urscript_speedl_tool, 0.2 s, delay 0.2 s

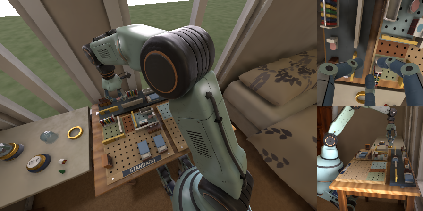R -223 446 393, 0 100 0, 6 0 -100, 30, tips 0 -23 147, 20 11 147, -20 11 147. Base. Camera 602, 0 80 60, 100 0 0

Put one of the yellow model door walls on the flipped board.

speedl(in_tool([-0.094, -0.025, 0.060, -0.01, 0.01, -0.39]), a=5)
rq_move(201)
set_thumb([0.000, 0.000, 0.000])
set_index([0.000, 0.000, 0.000])
set_middle([0.000, 0.000, 0.000])
set_base([0.000, 0.000, 0.00])
